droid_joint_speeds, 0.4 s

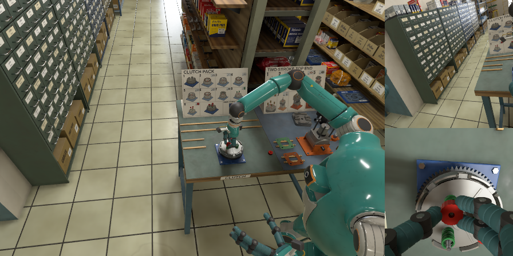R joints 115 51 -109 86 114 -68 104, 528 -165 105, 2 -2 -100, 57 -82 2, 12, tips 0 -15 145, 12 15 146, -12 15 146. L joints -6 52 53 137 -76 53 -124, 361 335 337, 81 -58 -7, -56 -75 -36, 126, tips 0 75 145, 12 -74 147, -12 -74 147. Torso joints 477. Base. Camera 445 679 1011, 23 -68 -70, -93 -36 4

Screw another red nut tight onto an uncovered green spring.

[0.02, -0.01, -0.05, 0.00, 0.03, 0.03, 0.52, 1.00, 0.000, 0.000, 0.000, 0.000, 0.000, 0.000, 0.000, 0.000, 0.000, 0.00, 0.00, 0.00, 0.00, 0.00, 0.00, 0.00, 0.00, 0.000, 0.000, 0.000, 0.000, 0.000, 0.000, 0.000, 0.000, 0.000, 0.000, 0.000, 0.000, 0.000]
